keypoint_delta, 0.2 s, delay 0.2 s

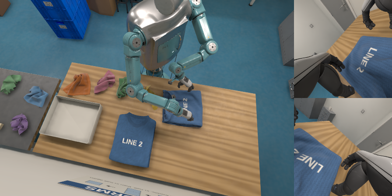R 245 1079 284, 1 100 0, 96 -1 -27, 60, tips 15 9 124, 22 84 125, 4 84 125. L 268 1078 502, 1 100 0, -93 1 36, 59, tips 15 -10 125, 21 -84 125, 4 -84 125. Base. Camera 1982, -1 93 37, 100 1 0

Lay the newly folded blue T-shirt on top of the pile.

R521501498492499500501501500t500500500i500500500m500500500 L522501499492500501502501502t500500500i500500500m500500500 B500500500
